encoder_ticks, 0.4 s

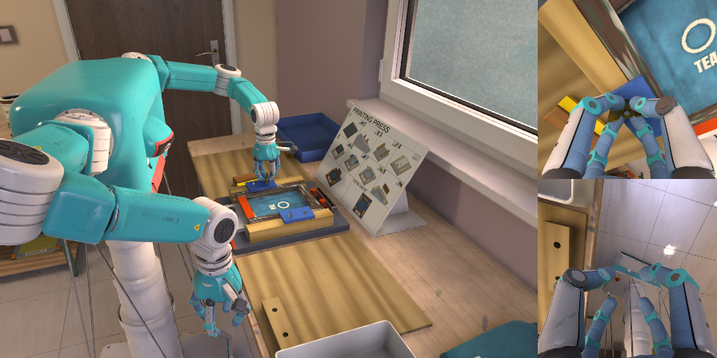R joints 78 107 -106 134 83 -57 -118, 272 -441 122, 0 0 -100, -94 34 0, 40, tips 0 -27 123, 27 0 123, 0 27 123, -27 0 123. L joints 66 44 -72 105 -106 85 7, 417 161 84, -1 1 -100, 39 -92 -1, 13, tips 0 13 123, 13 0 123, 0 -14 123, -13 0 123. Torso joints 464. Base. Camera 321 -985 703, 8 87 -48, 99 -11 -3
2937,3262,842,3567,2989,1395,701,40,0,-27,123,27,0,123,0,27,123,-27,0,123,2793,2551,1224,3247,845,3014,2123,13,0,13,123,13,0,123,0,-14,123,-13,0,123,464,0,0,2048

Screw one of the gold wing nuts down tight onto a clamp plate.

2936,3262,841,3566,2990,1396,701,41,0,-26,123,27,0,123,0,27,123,-27,0,123,2828,2560,1181,3249,867,2979,1600,0,0,-3,114,-8,1,110,0,9,109,10,1,108,464,0,0,2048
